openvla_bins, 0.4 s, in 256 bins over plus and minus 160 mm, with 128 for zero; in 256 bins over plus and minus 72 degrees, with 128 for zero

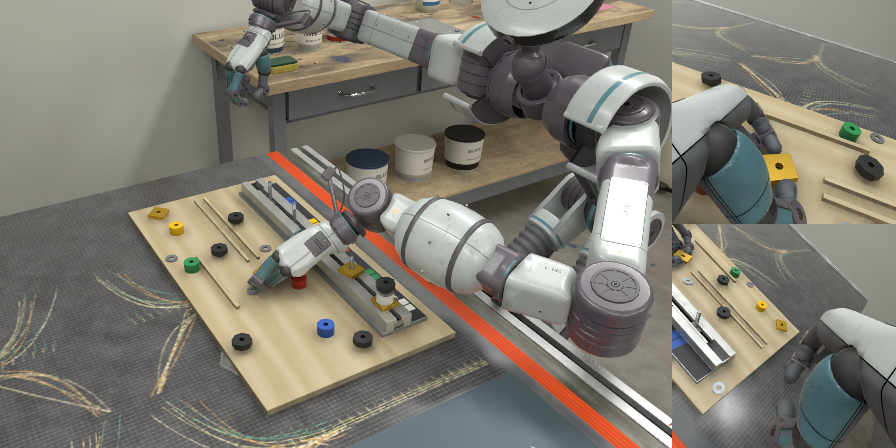R -201 -281 1677, -2 86 52, -63 39 -67, 10, tips 24 37 133, 26 79 135, 9 55 92. L -139 96 1380, -64 44 63, 46 -43 78, 21, tips 26 -30 132, 25 -87 135, 9 -55 80. Base. Camera 806, 1 -86 -52

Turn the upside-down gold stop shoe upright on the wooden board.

128 128 128 128 128 128 20 128 128 128 128 128 128 128 128 128 130 125 126 128 128 128 88 127 136 132 127 124 131 128 128 135 128 128 128
